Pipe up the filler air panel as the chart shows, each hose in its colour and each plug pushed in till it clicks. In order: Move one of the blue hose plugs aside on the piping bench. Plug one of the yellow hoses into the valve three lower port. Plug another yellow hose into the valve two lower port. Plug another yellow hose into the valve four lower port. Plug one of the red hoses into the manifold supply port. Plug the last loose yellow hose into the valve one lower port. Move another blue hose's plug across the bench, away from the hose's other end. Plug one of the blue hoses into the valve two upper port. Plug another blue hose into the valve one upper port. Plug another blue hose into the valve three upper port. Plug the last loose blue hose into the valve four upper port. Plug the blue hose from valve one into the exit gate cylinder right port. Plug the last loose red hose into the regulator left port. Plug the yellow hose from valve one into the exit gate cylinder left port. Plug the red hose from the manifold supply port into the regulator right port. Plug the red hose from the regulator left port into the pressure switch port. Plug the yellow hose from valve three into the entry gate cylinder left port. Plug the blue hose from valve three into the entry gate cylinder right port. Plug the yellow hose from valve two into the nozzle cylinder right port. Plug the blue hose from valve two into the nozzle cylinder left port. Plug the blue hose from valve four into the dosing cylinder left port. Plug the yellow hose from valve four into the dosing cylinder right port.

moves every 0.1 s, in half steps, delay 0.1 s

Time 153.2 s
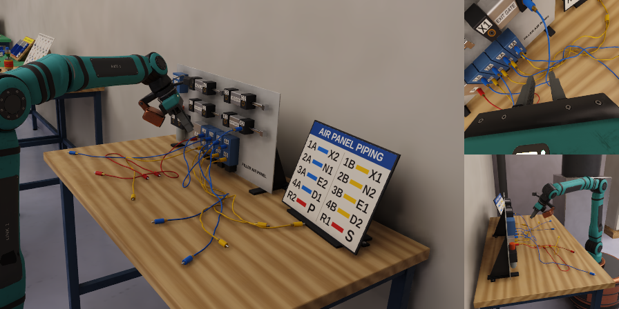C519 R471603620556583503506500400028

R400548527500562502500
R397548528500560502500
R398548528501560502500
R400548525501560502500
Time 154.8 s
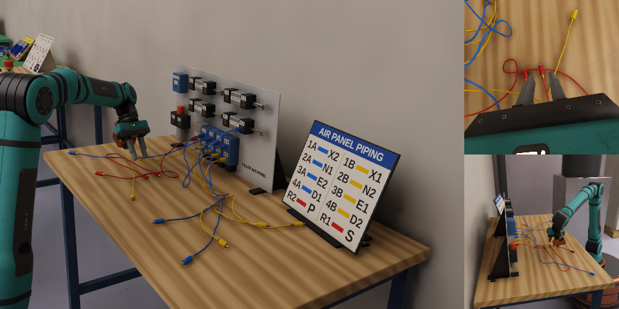C519 R427636633535584458423500436028

R501556498500498500500
R503560497500498500500
R508552491
R514538480
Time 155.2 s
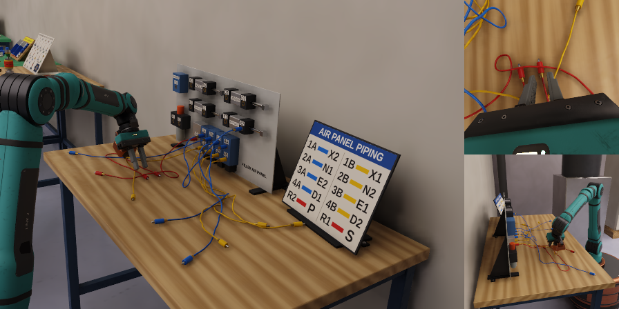C519 R427646633535584458424500435022

R519520474
R521508473
R514502480
hold
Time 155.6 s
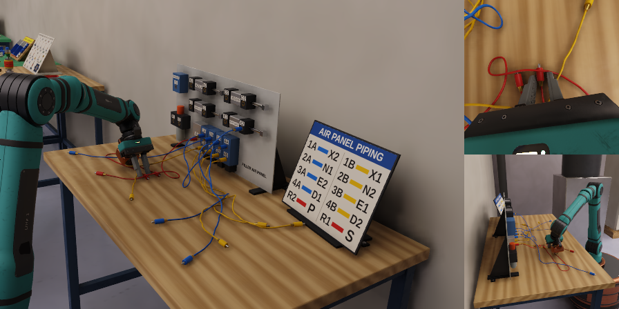C519 R431651629535584458424500435022

hold
hold
R500496497500500500477
hold
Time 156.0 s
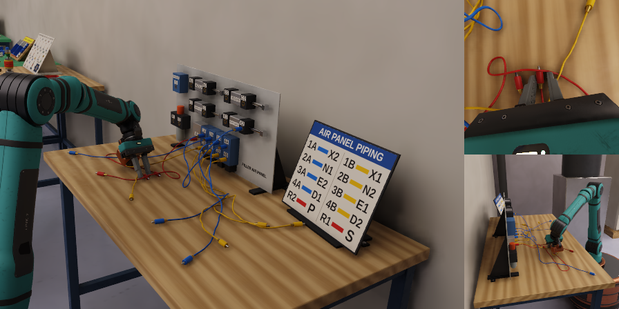C519 R431651628535584458424500435022

hold
hold
hold
hold
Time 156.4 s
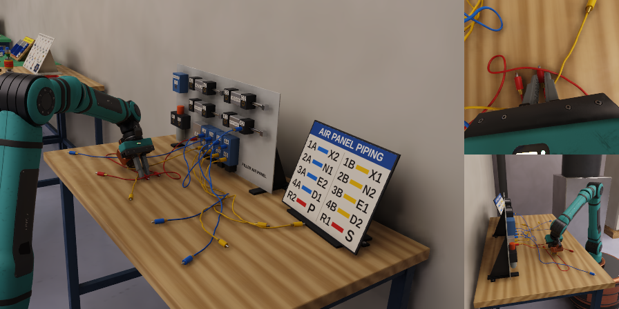C519 R431651628535584458424500435012

hold
R485492514
R471484531
R459464542
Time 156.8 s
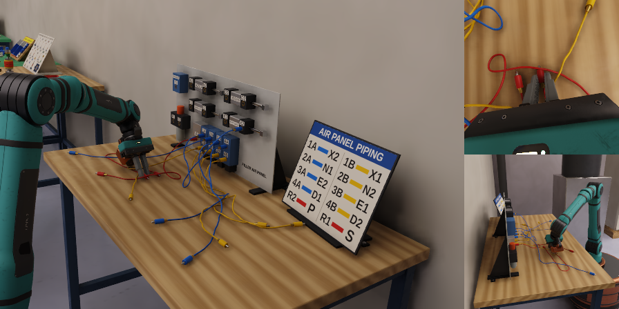C519 R431651628535584458424500435012

R458442537
R458420519
R455410501
R442418485
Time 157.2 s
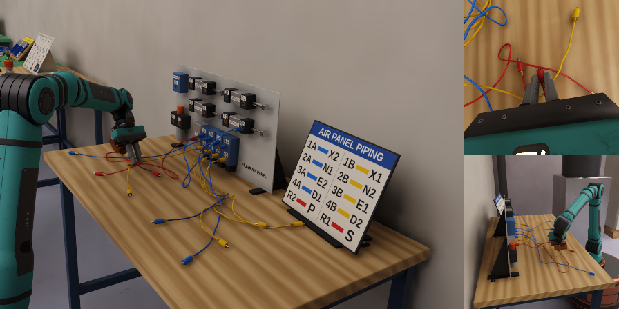C519 R422640636536584459424500435012

R424430477
R411442474
R409444477500498500500
R413444491500494500500
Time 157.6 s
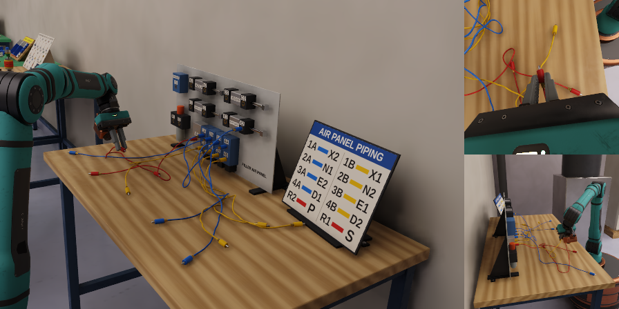C519 R410628632536584459424500435012

R417444510499490502500
R429446538499484501500
R442450560499480501500
R454454576500476500500
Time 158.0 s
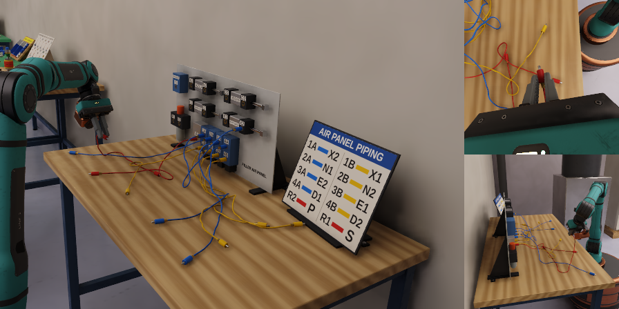C519 R394617636539584461430500429012

R461458581500474500500
R466460586501472499500
R472462587502470499500
R489468590502464499500
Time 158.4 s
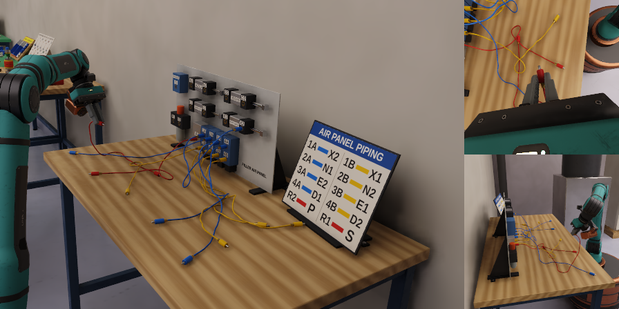C519 R387609651545584468443500418012

R509478593500458500500
R538492589500452500500
R559502585500448500500
R572506579502446499500
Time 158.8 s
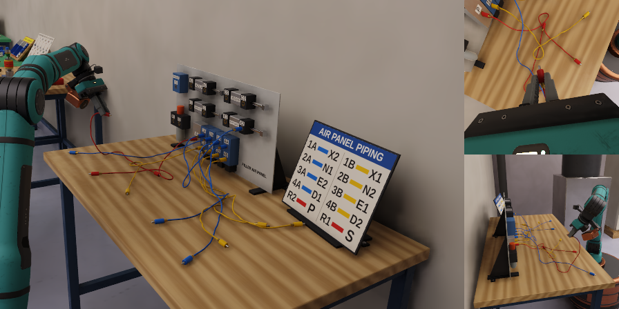C519 R390607669551584481467499406012

R574508578502446499500
R576510578502444500500
R574510579502444500500
R577508577502444500500
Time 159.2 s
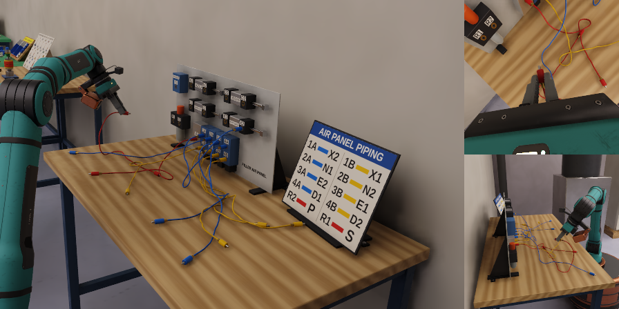C519 R403609684554584500501499400012

R576508578502446500500
R578510578502446500500
R574512577502446499500
R571516572503450499500
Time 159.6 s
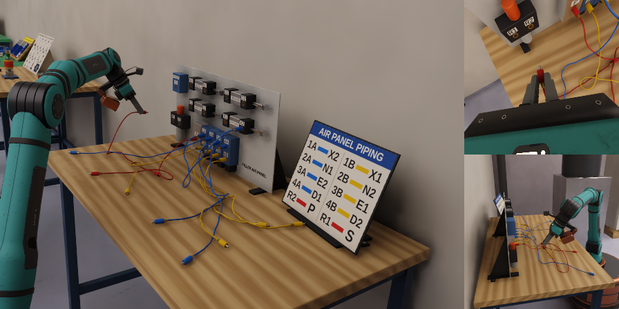C519 R418611699550584518535499406012

R566524563503460499500
R562544553503474499500
R556560543502486501500
R544564531
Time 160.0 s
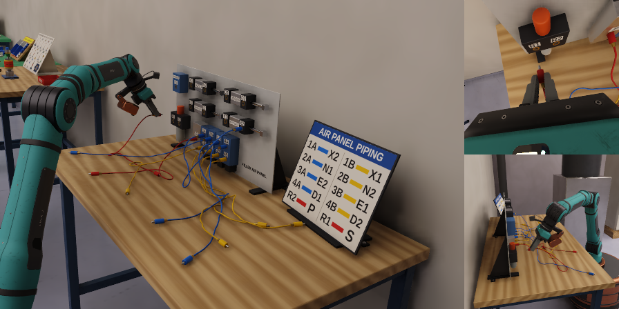C519 R430617711545584530556500417012

R531550519
R516526509
hold
hold
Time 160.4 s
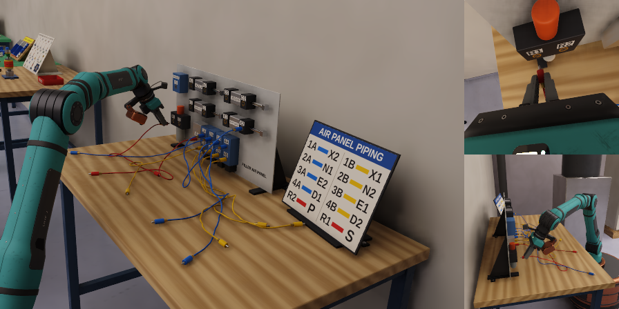C519 R435626715544584531557500418012

hold
R503492499505500493500
R504486501507500490500
R508484503
R509486504503500495500
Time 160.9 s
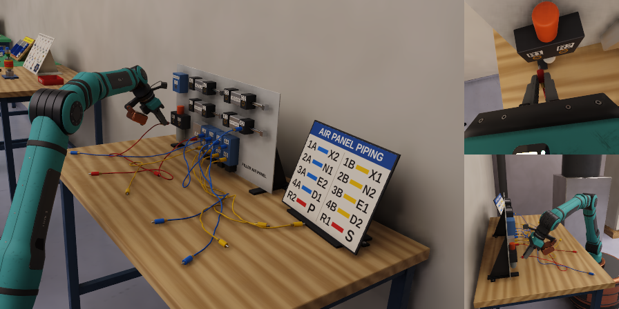C519 R436625715547582532557500418012

R511492505
R509496504
R508496503
R509496504
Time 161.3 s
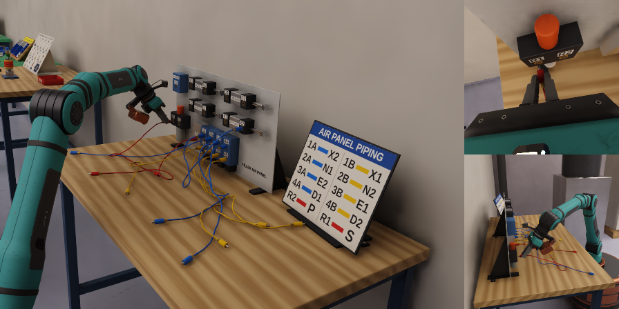C519 R438624717549581534557500418012

R509496504
R511498505
R511498505
R513500506
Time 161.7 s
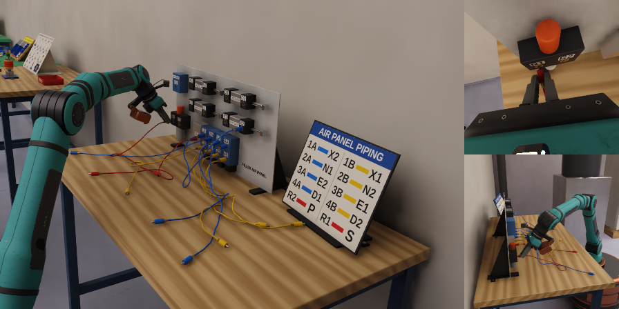C519 R439624717548581533557500418012

R514500507
R516500509
hold
hold
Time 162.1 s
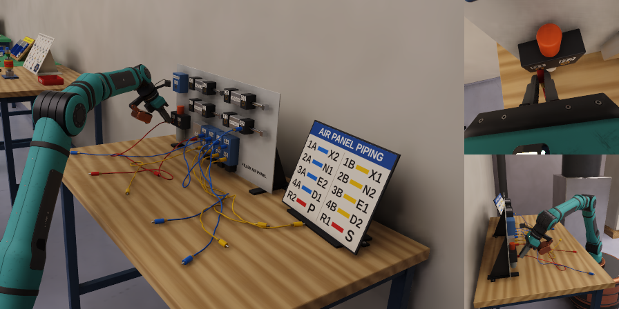C519 R441624719548581533557500418012

R501498498
R496498495
hold
R496496495
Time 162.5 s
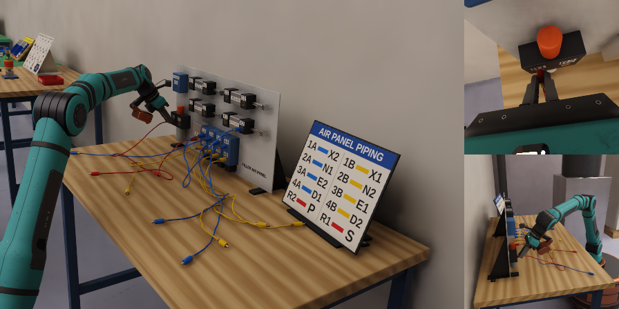C519 R441624719548581534557500418012

hold
hold
R499496494500500500515
hold
hold
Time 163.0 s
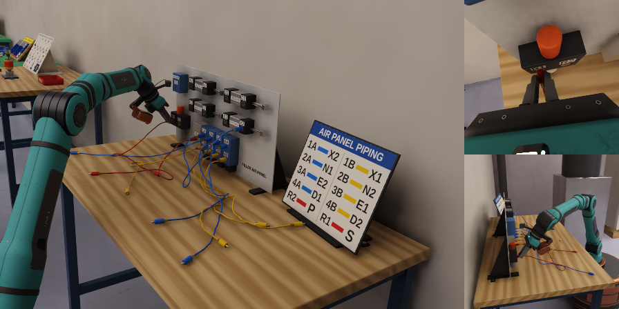C519 R441624719548581534557500418012

hold
hold
hold
hold
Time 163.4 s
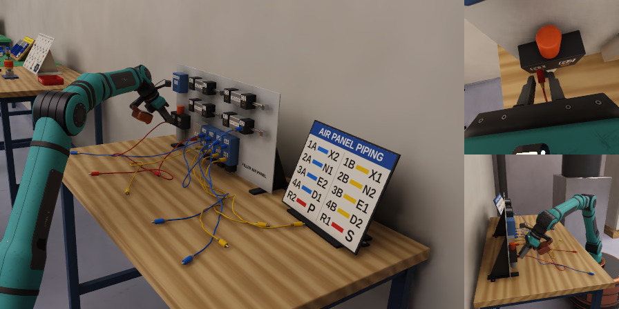C519 R441624718548581534558500418027

hold
R492490494
R480474486
R463456472
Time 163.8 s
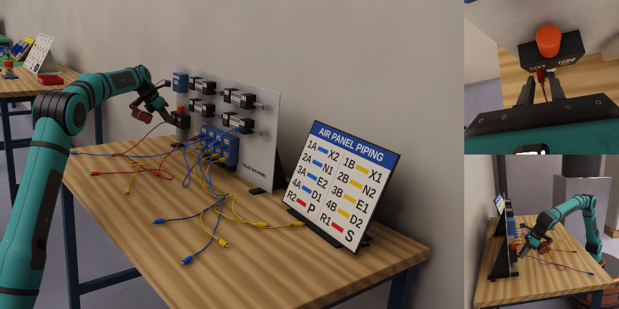C519 R440624718548581534557500418027

R447444458500502500500
R441448444500508500500
R449462433500518500500
R467482420499532502500
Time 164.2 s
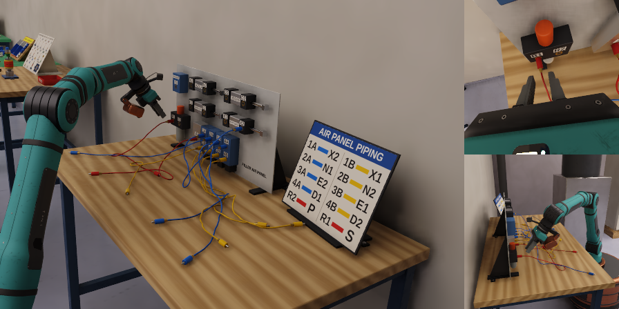C519 R432616712549581533556500417027

R482498406499546502500
R489506393499556502500
R492510384499562502500
R494510379499566502500
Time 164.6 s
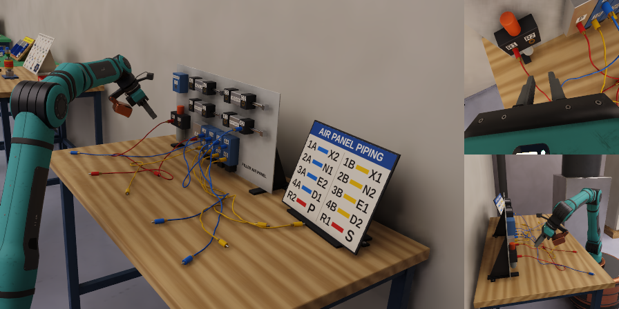C519 R427615696555581520533500406027

R492510379500566502500
R492512378498568502500
R493512378498568502500
R492512376498568502500
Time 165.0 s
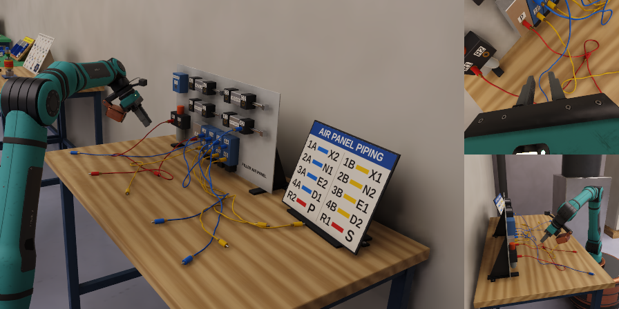C519 R426617674558582496492501400027

R493510377500566502500
R492510377501568502500
R492512378499568503500
R492512379499568503500
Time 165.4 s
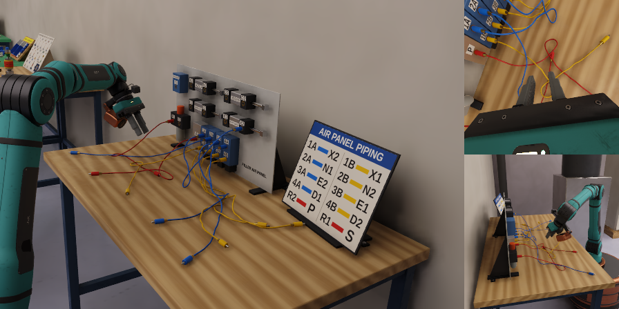C519 R425620651550582473452501412027

R492512378500566503500
R493510376501568502500
R491510377500568503500
R492510380500566503500
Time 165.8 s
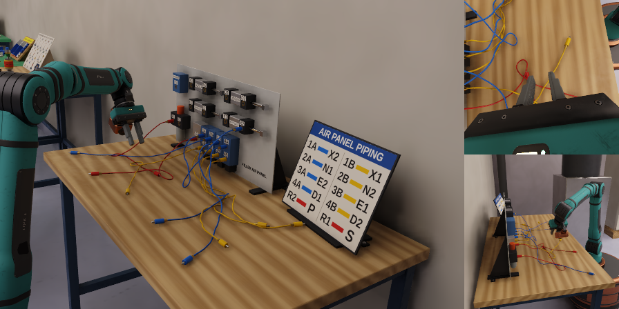C519 R424623629534583456420501440027

R492510387501562503500
R493520400502556501500
R495536416502548501500
R496550441500534500500
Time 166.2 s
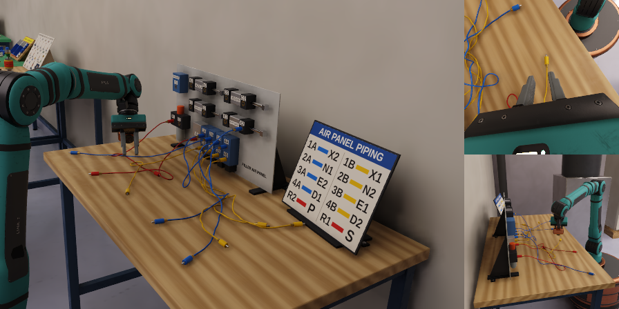C519 R422625608513584447403500476027

R498554465500518500500
R498542486
R499522494
hold
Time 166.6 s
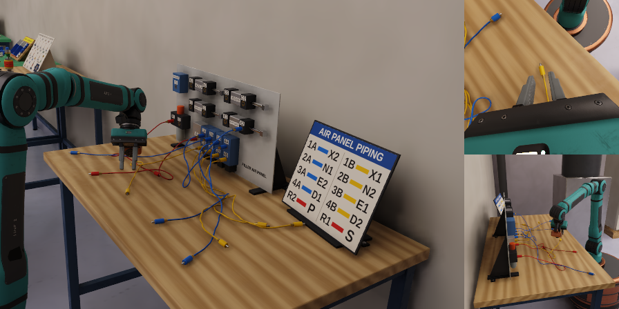C519 R422635601505584446400500492027

hold
hold
R501516488500498500500
R502536476500494500500
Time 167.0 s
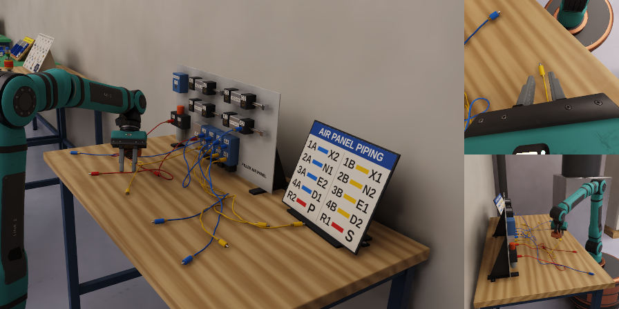C519 R422636600505584446400500492027

R505556468500492500500
R503560468502492500500
R503554476502494500500
R500540486
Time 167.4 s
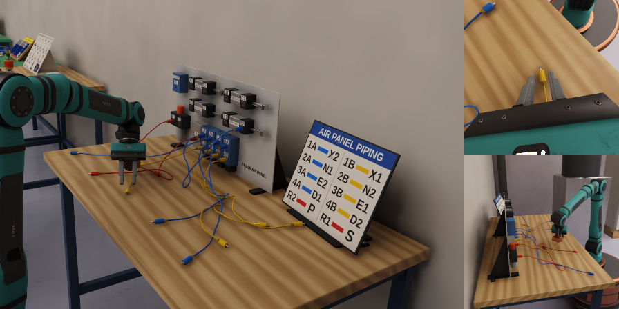C519 R423646595507584446401500487027

R501522494
hold
hold
hold
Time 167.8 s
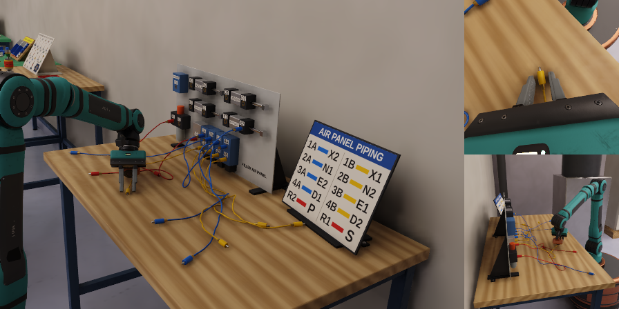C519 R423651594508584446401500486027

R498498498500500500472
hold
hold
hold
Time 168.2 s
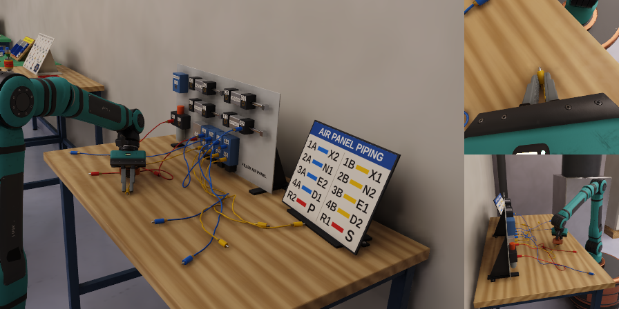C519 R423651594508584446401500486012

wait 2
R503478492500496500500
R508458485500492500500
R514432474500486500500
R517418468500482500500
R523408466500476500500
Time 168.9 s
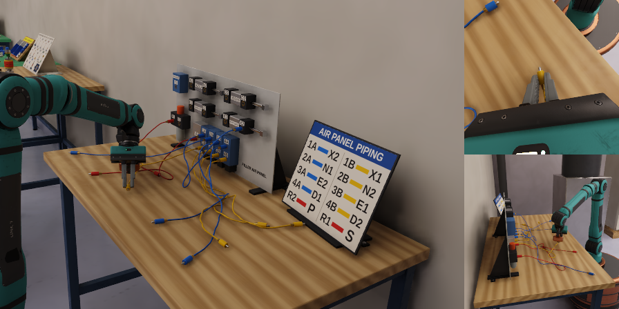C519 R424645592510584447402500482012

R529410463500474500500
R536418464500468500500
R544426466498464499500
R550436467499458497500
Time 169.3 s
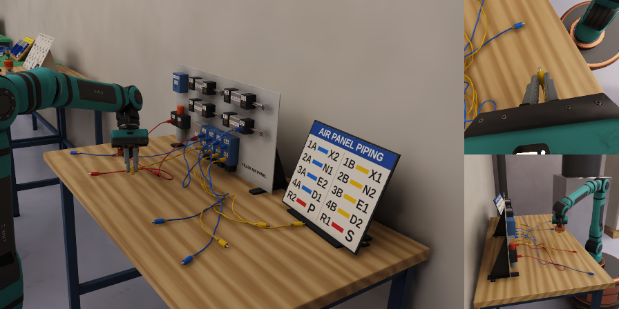C519 R430629586518584449406499466012

R556442468499456497500
R558446467501454498500
R558446468501452498500
R558446468501452498500
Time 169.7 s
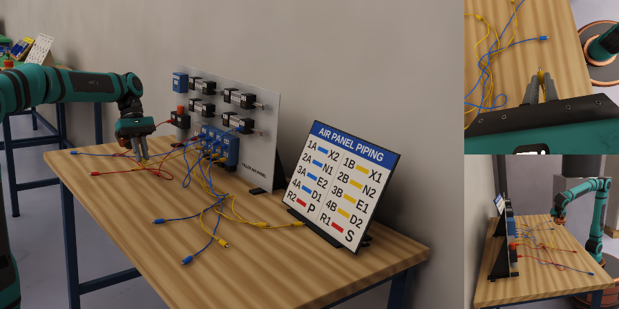C519 R440618580531584456419499441012

R557446467501452498500
R558448467500454500500
R559448468499452498500
R559448469500452497500
